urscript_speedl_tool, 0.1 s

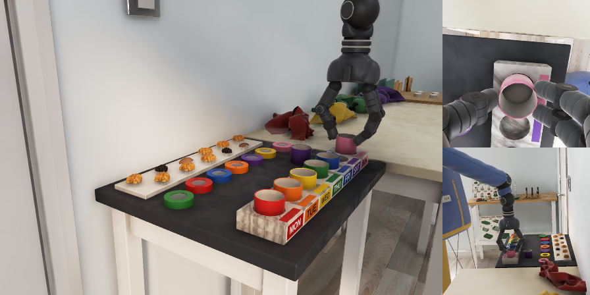R 289 199 807, 0 100 0, 82 0 -57, 38, tips 0 -31 177, 15 30 178, -15 30 178. Camera 274, 0 28 96, 100 -1 0

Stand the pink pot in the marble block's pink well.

speedl(in_tool([0.002, 0.002, 0.025, 0.00, 0.00, 0.00]), a=5)
rq_move(216)
set_thumb([0.000, 0.000, 0.000])
set_index([0.000, 0.000, 0.000])
set_middle([0.000, 0.000, 0.000])
